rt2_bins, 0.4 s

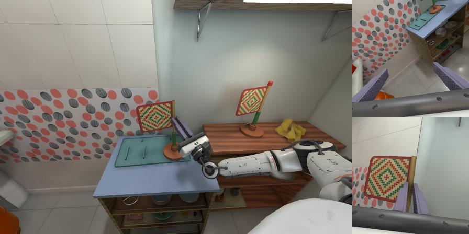R 570 -315 892, 94 3 35, 2 -100 2, 14. L 357 485 901, 62 -54 -57, -78 -54 -33, 128. Head -32 33. Camera 145 -48 1231, 71 -45 -54, -54 -84 0

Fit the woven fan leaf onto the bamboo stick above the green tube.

0 128 129 102 124 129 140 254 128 128 128 128 128 128 0 128 128
